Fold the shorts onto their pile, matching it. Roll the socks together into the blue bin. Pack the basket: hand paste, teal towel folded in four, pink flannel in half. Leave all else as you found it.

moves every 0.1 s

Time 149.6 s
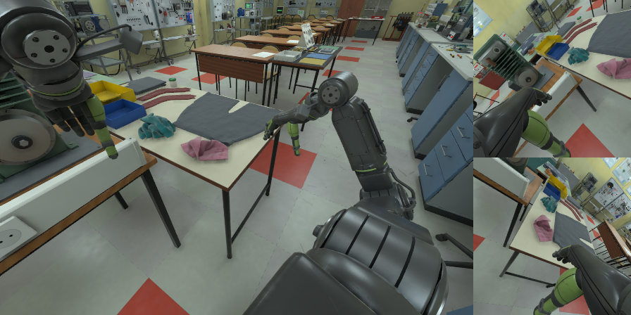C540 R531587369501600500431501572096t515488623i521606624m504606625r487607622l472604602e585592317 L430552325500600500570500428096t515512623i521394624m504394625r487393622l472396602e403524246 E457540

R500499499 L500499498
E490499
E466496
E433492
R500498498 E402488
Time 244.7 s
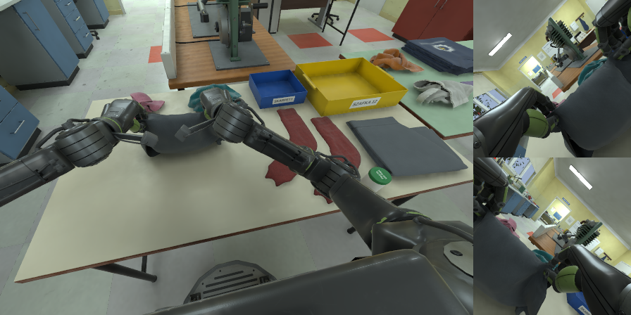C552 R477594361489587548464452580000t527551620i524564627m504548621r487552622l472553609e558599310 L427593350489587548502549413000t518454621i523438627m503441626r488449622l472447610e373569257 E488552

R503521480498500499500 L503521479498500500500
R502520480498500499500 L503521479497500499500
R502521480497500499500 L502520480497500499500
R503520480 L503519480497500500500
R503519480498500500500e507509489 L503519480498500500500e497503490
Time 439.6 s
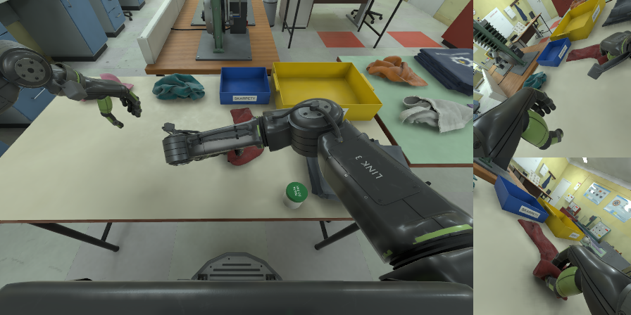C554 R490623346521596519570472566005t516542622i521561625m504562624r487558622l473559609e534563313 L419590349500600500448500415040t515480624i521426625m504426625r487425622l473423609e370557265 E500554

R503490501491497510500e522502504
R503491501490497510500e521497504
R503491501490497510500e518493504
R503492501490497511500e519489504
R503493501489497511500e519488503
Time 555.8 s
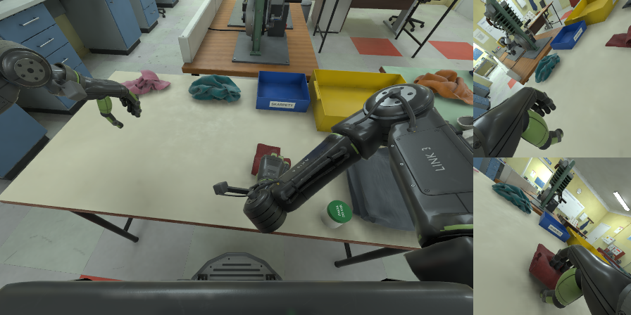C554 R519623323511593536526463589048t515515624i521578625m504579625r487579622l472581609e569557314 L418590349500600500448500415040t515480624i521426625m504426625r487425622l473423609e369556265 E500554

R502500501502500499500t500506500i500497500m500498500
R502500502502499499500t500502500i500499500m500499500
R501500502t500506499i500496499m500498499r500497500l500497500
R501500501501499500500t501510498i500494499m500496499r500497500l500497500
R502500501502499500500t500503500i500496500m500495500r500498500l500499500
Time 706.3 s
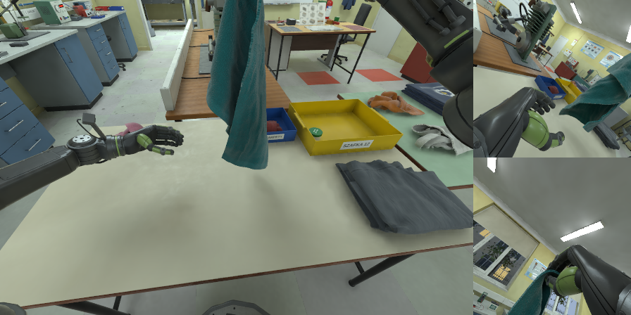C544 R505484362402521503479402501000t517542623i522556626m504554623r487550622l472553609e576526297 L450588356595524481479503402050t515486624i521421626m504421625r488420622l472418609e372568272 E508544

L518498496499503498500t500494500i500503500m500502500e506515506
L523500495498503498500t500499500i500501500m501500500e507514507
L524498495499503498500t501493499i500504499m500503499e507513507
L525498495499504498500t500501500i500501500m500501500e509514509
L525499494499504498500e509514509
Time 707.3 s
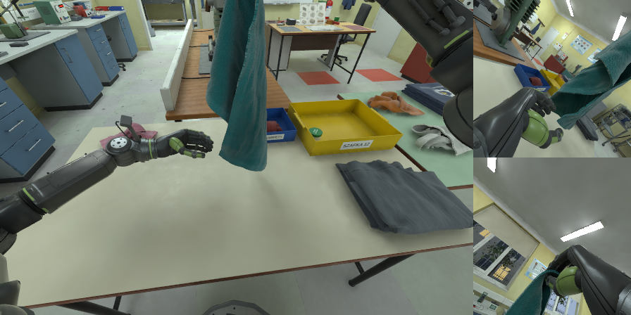C544 R504484362402521503479402501000t517542623i522556626m504554623r487550622l472553609e576526297 L475588351593516467466500406036t515479624i521428625m504427625r488427622l472424609e381583279 E508544

L526500490t500501500
L524500490t500494499i500504500m500502500
L522501490t500501500i500501500m500501500
L520501491
L518501492t500502500i500498500
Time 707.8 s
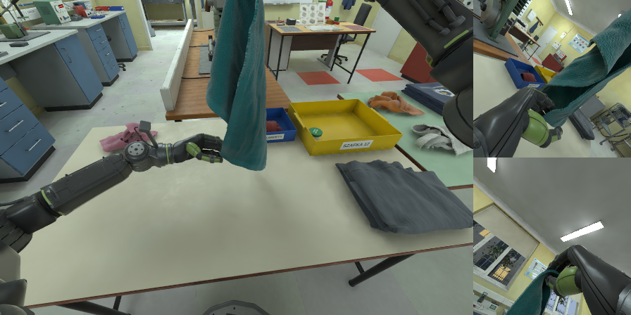C544 R504484362402521503479402501000t517542623i522556626m504554623r487550622l472553609e576526297 L487589346593515466465500406032t515477624i521430625m504429625r488428622l472426609e384586282 E508544

L511500494t500501500
hold
hold
hold
L501499499
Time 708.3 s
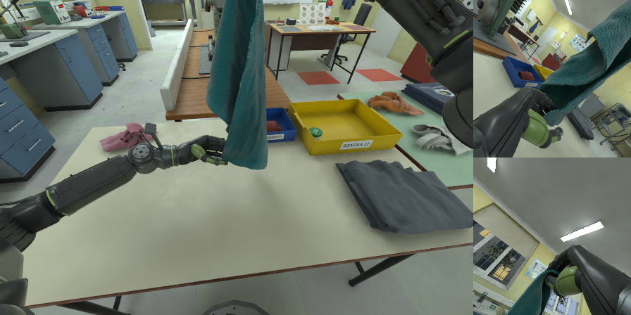C544 R504484362402521503479402501000t517542623i522556626m504554623r487550622l472552609e576526297 L490589345593515466465500406034t515478624i521429625m504429625r488428622l472426609e385586283 E508544

hold
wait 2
L502499499t500498500i500501500m500501500r500503500l500503500
L503499500t500493499i500504499m500502499r500505500l500505500
L503499500t500496500i500505500m500505500
L503499499t500498500i500501500m500501500r500505500l500505500
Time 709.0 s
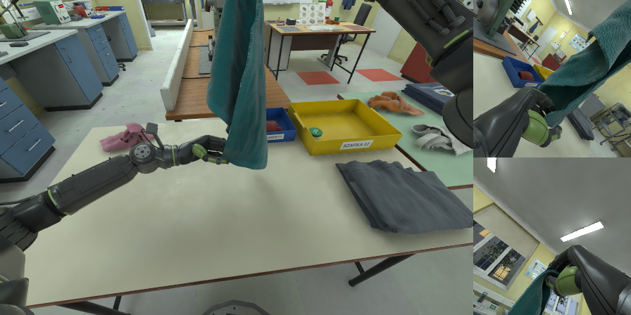C544 R504484362402521503479402501000t517542623i522556626m504554623r487550622l472553609e576526297 L490589345593515466465500406027t515473624i521432625m504431625r488432622l472430609e385586283 E508544

L503499499t500494499i500503500m500502500
L503499499t500497500i500503500m500504500
Lt500496499m500502499
Lt500501501m500503500
Lt500498500i500502500m501500500r500503500l500503500
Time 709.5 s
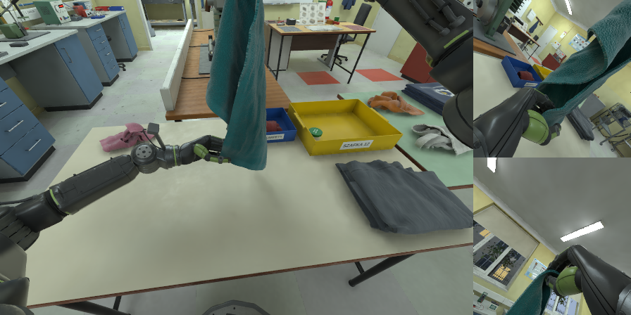C544 R504484362402521503479402501000t517542623i522556626m504554623r487550622l472552609e576526297 L491589345593515466465500406019t515469623i521435625m504435624r488435622l472433609e386586284 E508544

Lt500499501i500503500m500503501
Lt500498500i500502500m500500501
Lt501492498i500505499m500502500
Lt500498500i500501500
Lt500492498i500504499m500503499r500504500l500504500
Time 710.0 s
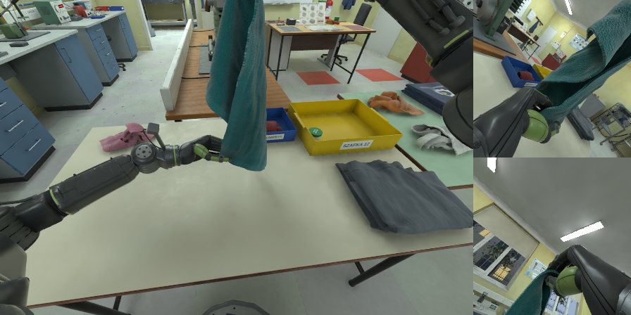C544 R504484362402521503479402501000t517542623i522556626m504554623r487550622l472553609e576526297 L491589345593515466465500406011t516464623i521440625m504437625r488438622l472436609e386586284 E508544

Lt499502501i500499500m500501500r500505500l500505500
Lt500496498i500503499m500502499
Lt500503501i500499500m500499500
Lt501495499i500503500m500502500
Lt501490497i500505499m500503499
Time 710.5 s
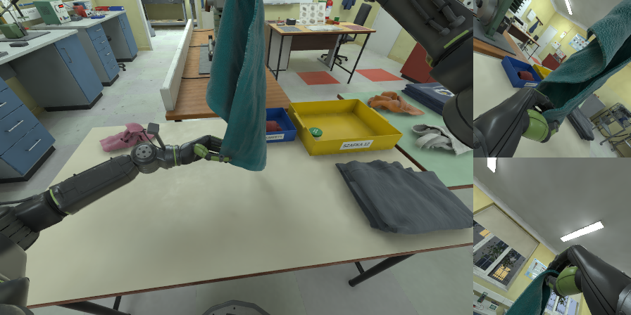C544 R504484362402521503479402501000t517542623i522556626m504554623r487550622l472553609e576526297 L491589345593515466465500406009t516463623i521441624m504438625r488443622l472441609e385586284 E508544

Lt501486495i499507498m500504499
Lt499503501i500498500m500499500r500501500l500501500
Lt500498499i500502499m500500501
Lt501491497i500506498m500502500
Lt501488496i500507498
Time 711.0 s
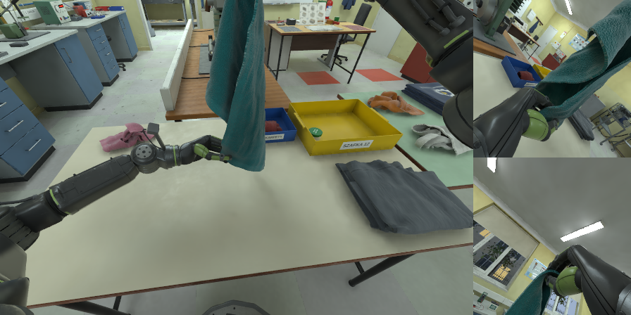C544 R504484362402521503479402501000t517542623i522556626m504554623r487550622l472553609e576526297 L491589345593515466465500406002t516459622i521443624m504440625r488444622l472442609e385586284 E508544

Lm500503499
Lt501489496i499508498m500502499r500501500l500501500
Lt501489496m500503499r500502500l500502500
hold
Lt501488495i500509497
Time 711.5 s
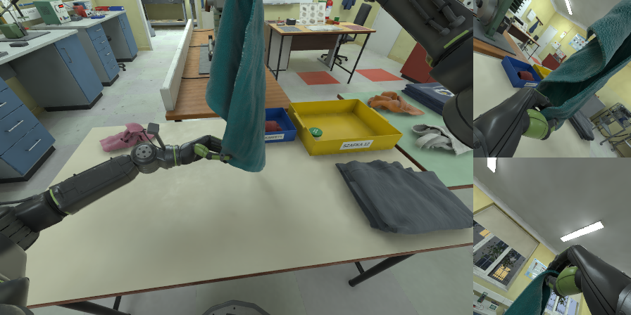C544 R504484362402521503479402501000t517542623i522556626m504554623r487550622l472553609e576526297 L491589345593515466465500406000t516458622i521442625m504443624r488445622l472443609e385586284 E508544

Lr500501500l500501500
hold
hold
hold
hold
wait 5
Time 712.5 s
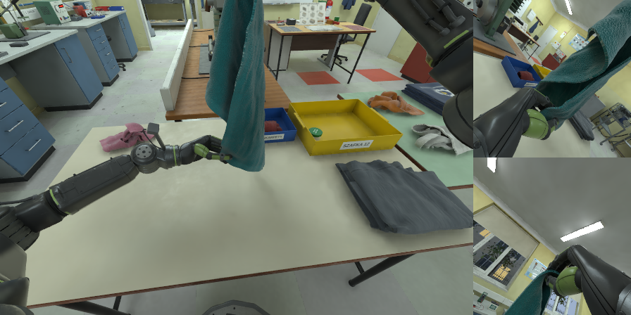C544 R504484362402521503479402501000t517542623i522556626m504554623r487550622l472552609e576526297 L491589345593515466465500406000t516458622i521442625m504443624r488446622l472444609e385586284 E508544

B500502504
B498508517
B495517535
B493525550
Lt501488495 B492529558
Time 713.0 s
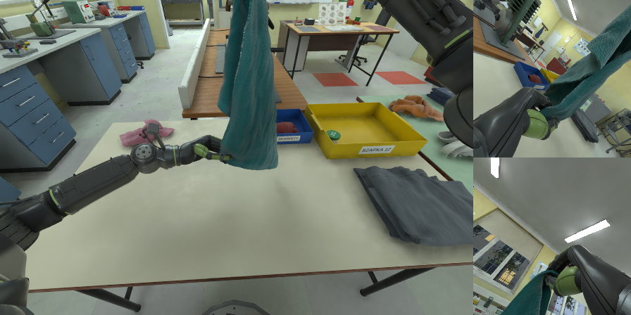C544 R504484362402521503479402501000t517542623i522556626m504554623r487550622l472552609e574526297 L490589345593516466465500406000t516458622i521442625m504443624r488446622l472444609e384586283 E508544

B492528556
B494522546
Lm500503499 B496514529
hold
R509499499500500501500
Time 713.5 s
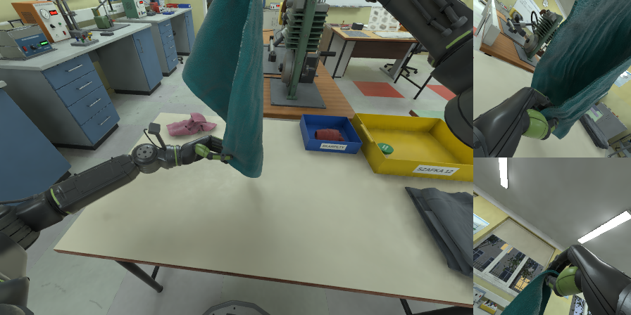C544 R505484362402521503479402501000t517542623i522556626m504554623r487550622l472553609e578526297 L492589345593515466465500406000t516458622i522442625m504443624r488446622l472444609e387586284 E508544

hold
hold
hold
hold
hold
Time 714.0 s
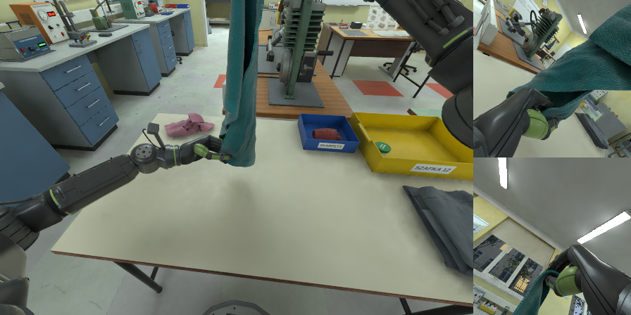C544 R504484361402521503479402501000t517542623i522556626m504554623r487550622l472553609e576526297 L491589345593515466465500406000t516458622i522442625m504443624r488446622l472444609e386586284 E508544

hold
R503499498
R501499498
hold
hold
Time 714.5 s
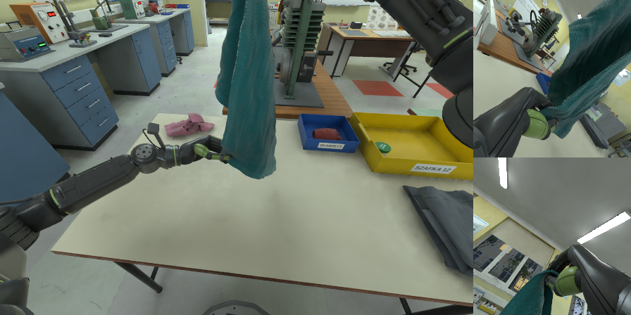C544 R504484361402521503479402501000t517542623i522556626m504554623r487550622l472553609e576526297 L491589345593515466465500406000t516458622i522442625m504443624r488446622l472444609e385586284 E508544

hold
hold
hold
hold
hold
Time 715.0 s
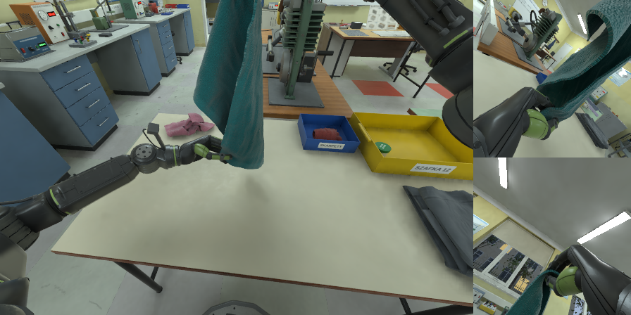C544 R504484361402521503479402501000t517542623i522556626m504554623r487550622l472553609e576526297 L491589345593515466465500406000t516458622i522442625m504443624r488446622l472444609e385586284 E508544

Re497507504
Re496513506
Re496514506
Re495512506
Re494512506
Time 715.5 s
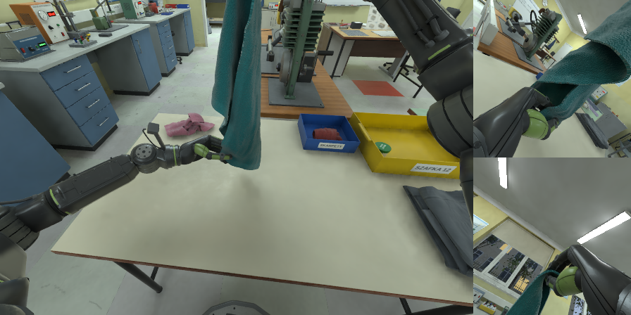C544 R504483362402521503479402501000t517542623i522556626m504554623r487550622l472553609e574531299 L491589345593515466465500406000t516458622i522442625m504443624r488446622l472444609e385586284 E508544

Re492512506
Re492511505
R502499498e491510505
Re490510505
Re489510505
